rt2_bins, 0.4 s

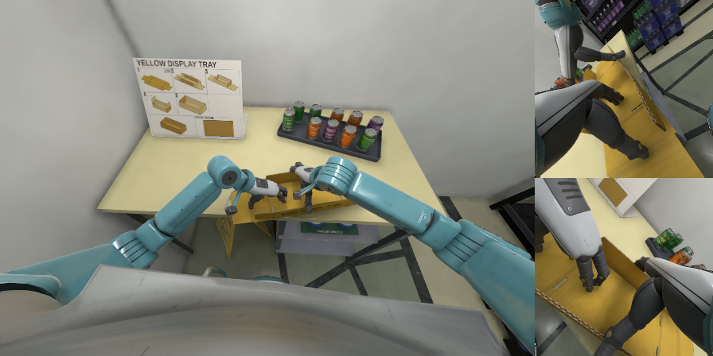R 431 -71 892, -11 3 -99, 95 30 -10, 96, tips 15 -37 106, 22 129 107, 4 130 109. L 390 36 867, 1 -1 -100, -32 95 -2, 96, tips 16 9 123, 21 -106 124, 3 -106 126. Base. Camera 117 7 1418, 56 6 -82, 10 -99 0

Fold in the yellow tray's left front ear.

0 128 128 128 128 128 128 0 128 128 128 128 128 127 128 128 128 114 139 179 128 127 130 0 127 132 128 128 128 128 128 120 126 128 128 128
